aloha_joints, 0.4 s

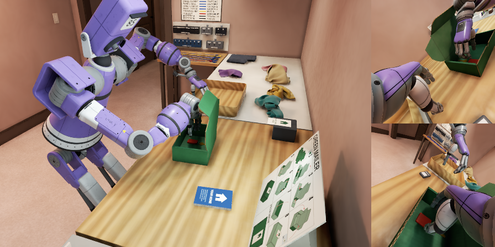R joints 77 -2 -62 88 60 -76 -24, 406 198 71, 0 0 -100, -8 100 0, 46, tips 15 16 125, 21 77 125, 4 77 125, -12 77 122. L joints 76 113 -75 115 139 -24 -57, 374 435 135, 15 -8 -99, -90 41 -17, 62, tips 15 -8 125, 21 -85 125, 4 -86 125, -12 -86 122. Torso joints 412. Base. Camera 758 -878 701, -30 84 -46, 94 33 -1
[1.327, 1.975, -1.313, 2.006, 2.418, -0.412, -0.991, 0.65, 0.015, -0.008, 0.125, 0.021, -0.085, 0.125, 0.004, -0.086, 0.125, -0.012, -0.086, 0.122, 1.351, -0.027, -1.078, 1.534, 1.045, -1.334, -0.413, 0.48, 0.015, 0.016, 0.125, 0.021, 0.077, 0.125, 0.004, 0.077, 0.125, -0.012, 0.077, 0.122, 0.412, 0.000, 0.000, 0.000]

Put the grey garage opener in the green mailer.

[1.263, 2.037, -1.362, 2.078, 2.381, -0.323, -0.949, 0.65, 0.015, -0.008, 0.125, 0.021, -0.086, 0.125, 0.004, -0.086, 0.125, -0.012, -0.086, 0.122, 1.376, -0.027, -1.060, 1.570, 1.060, -1.374, -0.379, 0.46, 0.015, 0.017, 0.124, 0.021, 0.076, 0.126, 0.004, 0.076, 0.125, -0.012, 0.077, 0.122, 0.412, 0.000, 0.000, 0.000]
